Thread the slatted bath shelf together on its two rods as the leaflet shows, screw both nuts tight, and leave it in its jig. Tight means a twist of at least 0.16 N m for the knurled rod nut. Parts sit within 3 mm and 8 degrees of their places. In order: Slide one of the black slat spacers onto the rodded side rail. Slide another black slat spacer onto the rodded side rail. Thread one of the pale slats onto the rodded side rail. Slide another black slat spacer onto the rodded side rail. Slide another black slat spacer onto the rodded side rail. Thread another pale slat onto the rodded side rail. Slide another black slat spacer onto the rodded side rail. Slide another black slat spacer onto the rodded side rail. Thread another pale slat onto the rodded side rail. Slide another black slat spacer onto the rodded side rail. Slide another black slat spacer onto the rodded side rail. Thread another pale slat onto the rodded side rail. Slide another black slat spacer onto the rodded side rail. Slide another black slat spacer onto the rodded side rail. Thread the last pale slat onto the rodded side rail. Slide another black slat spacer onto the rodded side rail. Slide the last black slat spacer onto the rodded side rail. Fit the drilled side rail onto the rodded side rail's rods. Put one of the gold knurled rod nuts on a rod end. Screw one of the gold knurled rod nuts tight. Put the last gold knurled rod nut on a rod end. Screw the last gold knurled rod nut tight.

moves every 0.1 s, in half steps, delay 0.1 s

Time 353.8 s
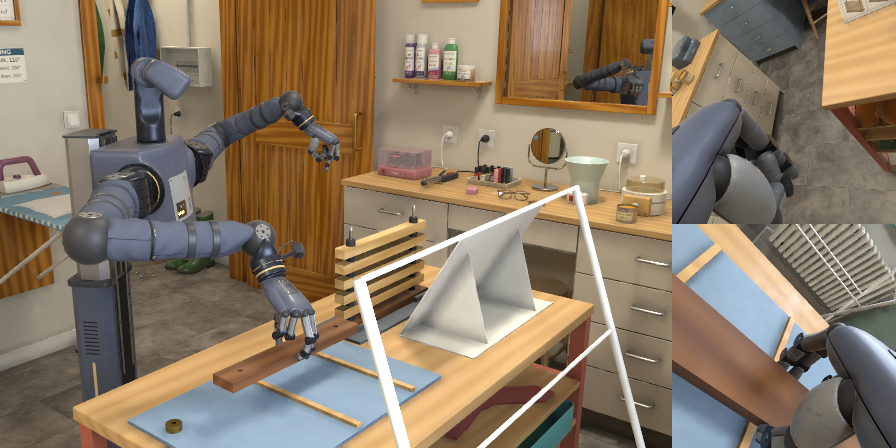C515 R478640569490599487575499434048t516514625i523577625m506577625r490541558l479541553e390588560 L494600791503600500402503518000t521456580i517453624m506456574r490460566l478461560e406584836

R508396546502498501500t501526495i499487498r500501498l500501498e521474503
R510396550
R509396549500498500500
R509398549500498500500r499502499
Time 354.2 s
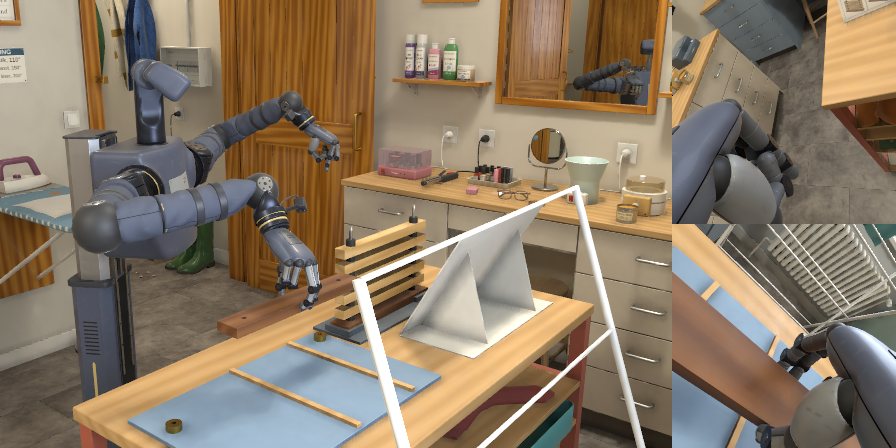C515 R480618579490599487576499435048t516514625i523577625m506577625r490542556l478542551e396582561 L494600791503600500402503518000t521456580i517453624m506456574r490460566l478461560e406585836

R508398551
R511400553502498501500
R517404558
R529418570500498500500e564446533
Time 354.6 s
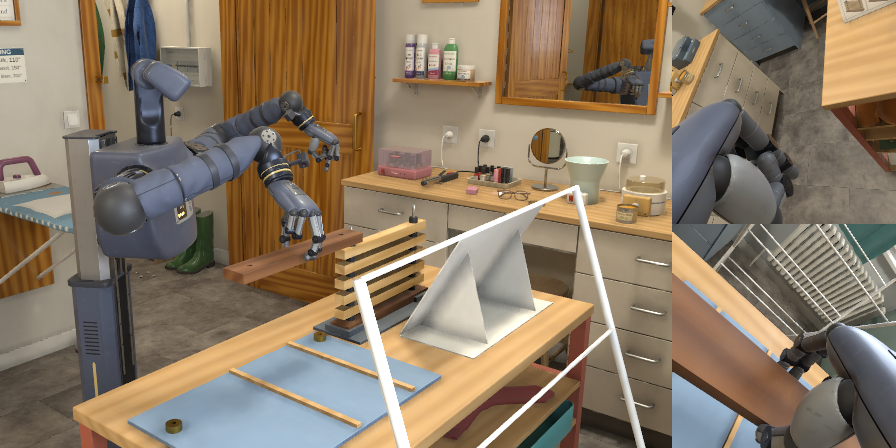C515 R482598590490599488577500436048t516514625i524577625m506577625r490543556l478542551e406574565 L494600791503600500402503518000t521456580i517453624m506456574r490460566l478461560e406585836

R540434581e571442541
R551458588e572440551
R561478591e568438558
R565494591e567444564
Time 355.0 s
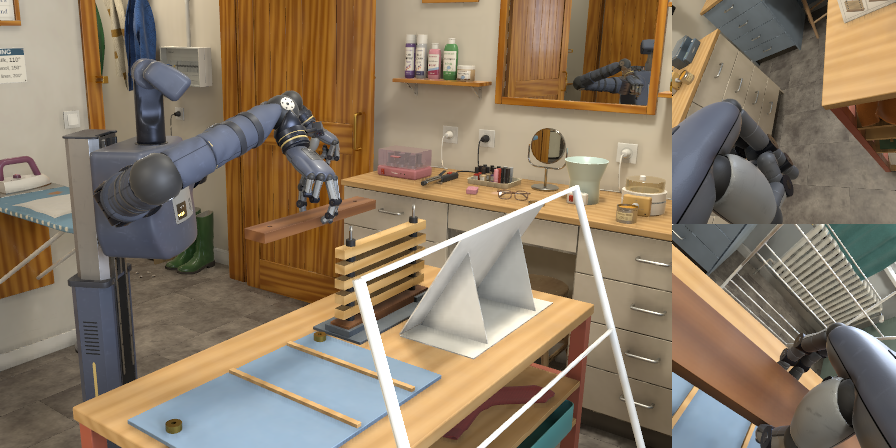C515 R493588608490599488577500437048t516514625i524577625m506577625r490543556l478542551e421561576 L494600791503600500402503518000t521456580i517453624m506456574r490460566l478461560e406584836

R565498591e571460569
R565500591e572476572
R565500591e570482578
R567502592e567488583
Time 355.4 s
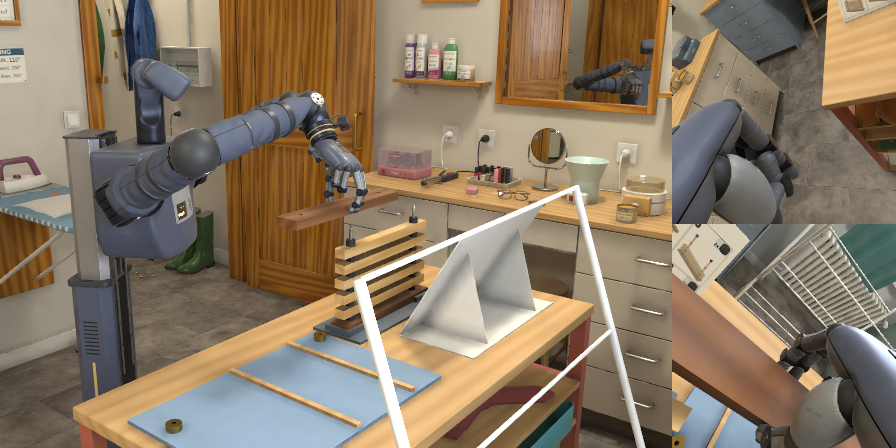C515 R507588627490599488577500436048t516514625i524577625m506577625r490543556l478542551e437554592 L494600791503600500402503518000t521456580i517453624m506456574r490460566l478461560e406584836

R565502591e563494587
R565500591t500526495e558496592
R565500591e554500598
R564500588e546506601
